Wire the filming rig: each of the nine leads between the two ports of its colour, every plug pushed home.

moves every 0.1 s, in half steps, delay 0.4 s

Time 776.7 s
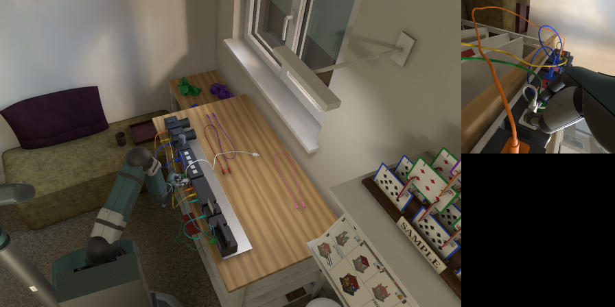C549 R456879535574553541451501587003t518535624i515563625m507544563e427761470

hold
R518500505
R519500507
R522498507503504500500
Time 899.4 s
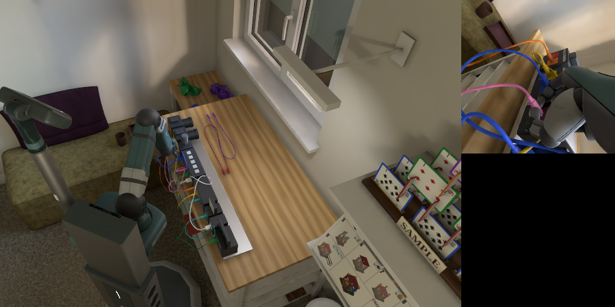C549 R441882588536591520471491595000t521536605i519554609m507546563e429755517

hold
hold
hold
hold
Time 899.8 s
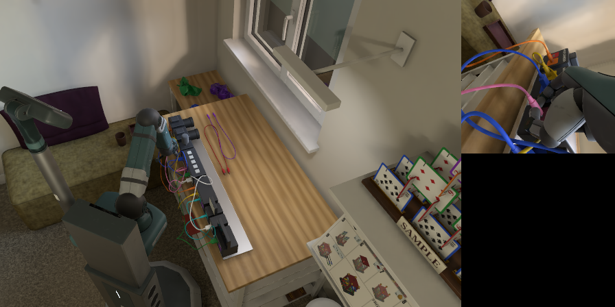C549 R442882588536591520471491595000t520536605i519554609m507546563e429755517

hold
R501500502
R497500500500500500500
R496498498
R496498498
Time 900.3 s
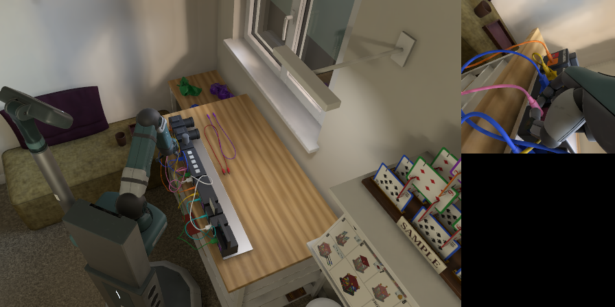C549 R442882589536591520472490595000t520536606i519554609m507546563e429755517

R496498498500500500500
hold
hold
R499500498493496498500
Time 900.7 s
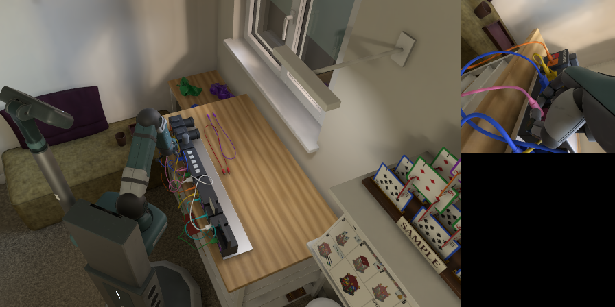C549 R442882588535591520471490595000t519536606i519554609m507546563e429755517

R500498500486494496500
R502498499483494496500
R502498499483494496500
R502498499483494496500
R502498499483494496500
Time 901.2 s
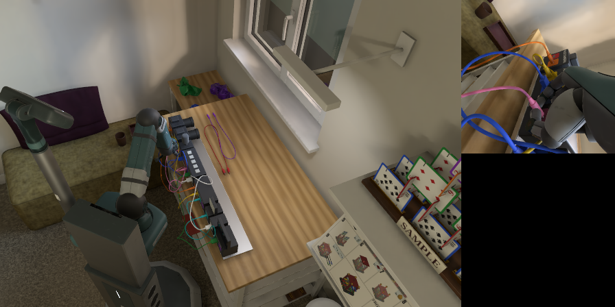C549 R441882588536592519471492595000t518536606i519554609m507546563e429754516

hold
R504498499496498498500
hold
hold
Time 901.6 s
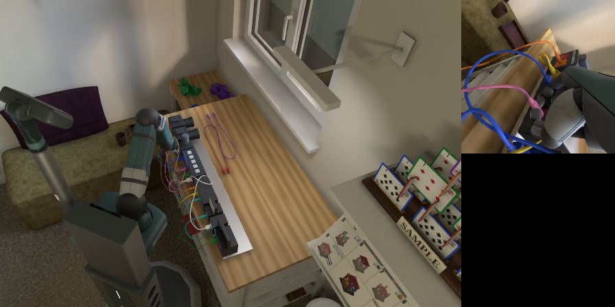C549 R441882588537592510467503594000t519536606i519554609m507546563e429753516

R500500500
hold
hold
hold
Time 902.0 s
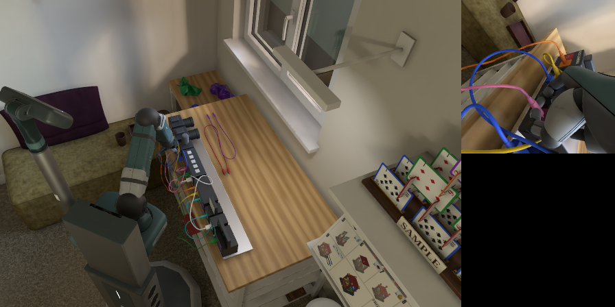C549 R441882588538592505464510593000t519536606i519555609m507546563e429753516

R502498499
R503498500t502520488i505481485m500499501
R503498500t500509495i502493493m500498506
R502498499t499499500i500504498
Rt498496501i499507498m499499509
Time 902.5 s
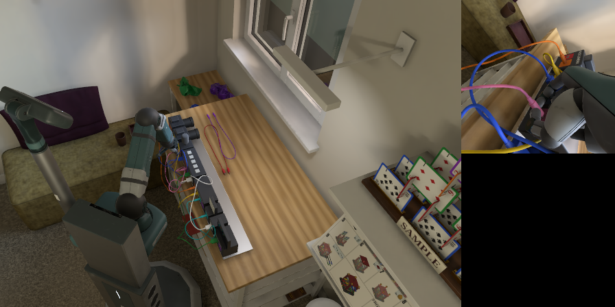C549 R441882588538592505464509593000t519536606i519554609m507546563e429753516

R496500498i499506499
R493502498500498500500t498496501i499505499m500500505
R490502498t500499500i500501500
hold
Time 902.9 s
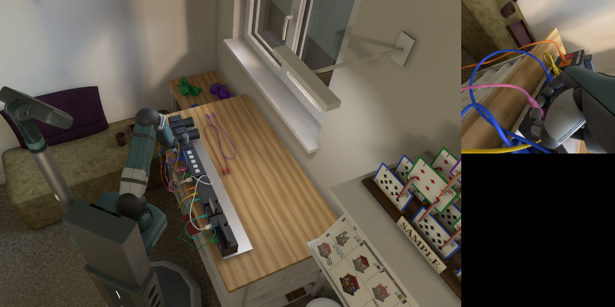C549 R442882588538592505464510593000t519536606i519556609m507544566e429753516

hold
R499500498
hold
hold
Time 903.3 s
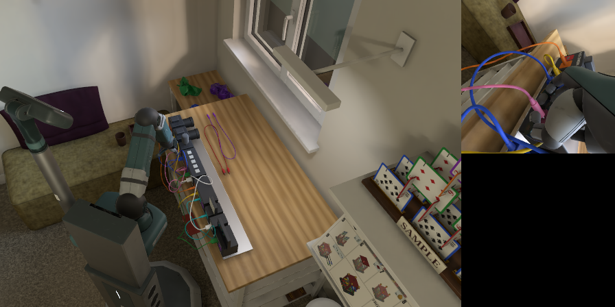C549 R440882587538592506464509593006t517532607i518563607m506543574e428753516

hold
R500498500t500505500i500496500
hold
Ri500495500
Rt500497500i500495500
Rt501501498i501496498
R503500500t501511493i502489493m500500497
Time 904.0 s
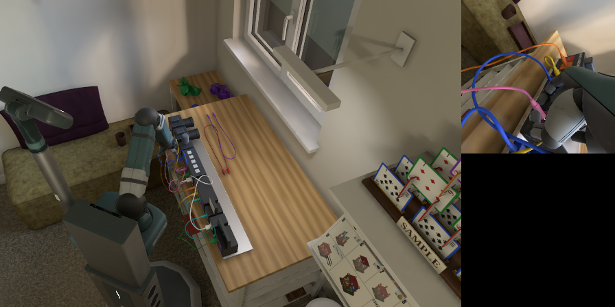C549 R440882587538592506463509593004t518533606i518561608m507543574e428753516

Rt503521487i504483487
Rt503522486i505481486m500500497
Rt503522486m500500497
Rt502520488i504482488m500500497
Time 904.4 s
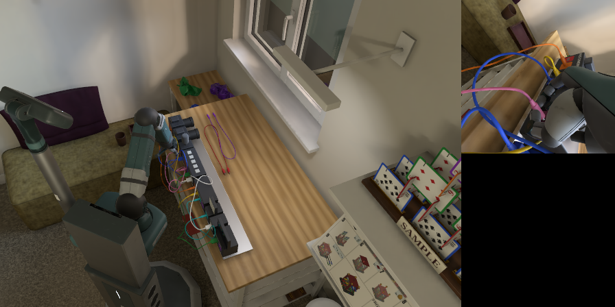C549 R440882587538592506463509593001t518534607i518557608m507543574e428753516

Rt503522485i505480486m500500497
R502498499m500500497
Rt503522485i505479485m500500497
Rm500500497
